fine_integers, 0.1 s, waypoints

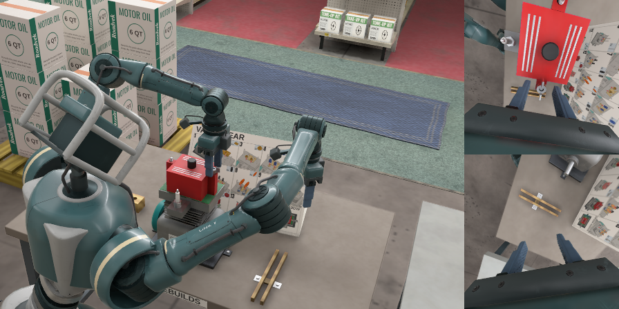R 560 -198 302, 0 0 -100, 34 94 0, 60. L 433 34 307, 1 -1 -100, 88 48 0, 45. Base. Camera -318 -991 1165, 52 66 -54, 80 -60 5
55984,-19839,30241,5405,30935,-73,5954,43282,3391,30717,15952,26960,-15,4477,0,0,0

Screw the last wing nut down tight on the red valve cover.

55973,-19775,30247,5404,30934,-73,5954,43216,3357,30745,16031,26913,-14,477,7,3,-8
